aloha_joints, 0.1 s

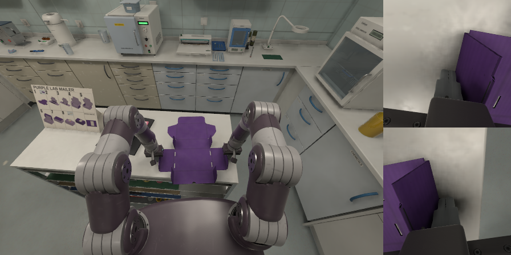R joints 12 38 42 85 13 16 -22, 423 -255 14, 1 6 -100, -4 -100 -6, 0. L joints -1 41 36 86 10 16 -11, 439 169 14, 0 -5 -100, -5 -100 5, 0. Torso joints 845. Base. Camera 20 -6 815, 63 -4 -77, -7 -100 0
[-0.023, 0.722, 0.631, 1.504, 0.173, 0.283, -0.194, 0.00, 0.216, 0.656, 0.729, 1.482, 0.221, 0.278, -0.386, 0.00, 0.845, 0.000, 0.000, 0.000]

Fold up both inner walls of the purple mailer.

[-0.041, 0.659, 0.618, 1.547, 0.162, 0.313, -0.164, 0.05, 0.195, 0.591, 0.713, 1.533, 0.200, 0.306, -0.344, 0.05, 0.845, 0.000, 0.000, 0.000]
